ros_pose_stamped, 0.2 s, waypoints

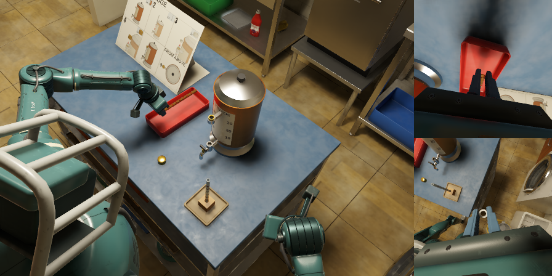R 432 -221 321, 34 26 -90, 62 -78 0, 18. L 512 410 79, 30 2 -95, -6 100 1, 11. Base. Camera 75 -329 1120, 39 43 -82, 77 -64 3
right_pose: {position: {x: 0.4318, y: -0.2214, z: 0.3207}, orientation: {x: -0.921, y: -0.322, z: -0.207, w: 0.070}}
right_gripper: {position: 0.0176}
left_pose: {position: {x: 0.5124, y: 0.4104, z: 0.0794}, orientation: {x: -0.030, y: 0.988, z: 0.007, w: 0.154}}
left_gripper: {position: 0.0108}
base: {forward: 0.0000, left: 0.0000, turn_left: 0.000}

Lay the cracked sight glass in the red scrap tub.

right_pose: {position: {x: 0.4316, y: -0.2214, z: 0.3207}, orientation: {x: -0.921, y: -0.321, z: -0.207, w: 0.070}}
right_gripper: {position: 0.0146}
left_pose: {position: {x: 0.5127, y: 0.4085, z: 0.0659}, orientation: {x: -0.019, y: 0.988, z: 0.006, w: 0.154}}
left_gripper: {position: 0.0080}
